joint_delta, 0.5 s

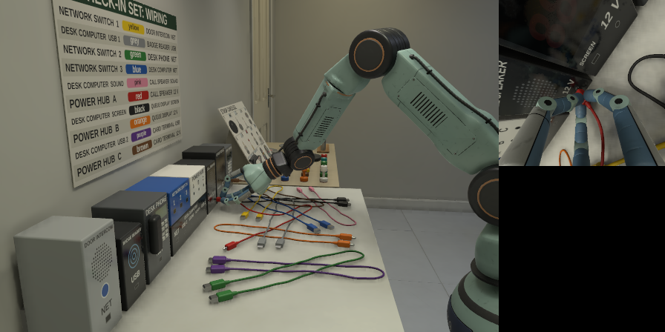R joints 34 29 105 -62 -37 -137, 599 -269 35, 85 1 -53, -53 0 -85, 4, tips 0 -5 144, 11 5 145, -11 5 146. Torso joints 115. Base. Camera 317 822 381, 18 -96 -22, -98 -18 -1

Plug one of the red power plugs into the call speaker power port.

R494508482495508511508t500509496i470490479m530490479 B500500500
